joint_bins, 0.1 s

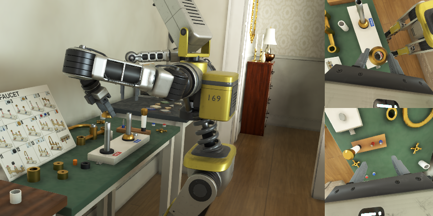R joints 115 60 -118 94 -78 84 -61, 459 -347 181, 0 0 -100, 100 1 0, 70. L joints 107 47 -109 112 -49 64 -68, 350 82 195, -28 -49 -83, -87 50 0, 53. Torso joints 402. Base. Camera -290 1269 502, 32 -92 -20, -94 -34 6

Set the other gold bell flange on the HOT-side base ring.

128 128 128 128 128 128 128 162 125 128 127 128 126 126 127 99 128 128 128 128
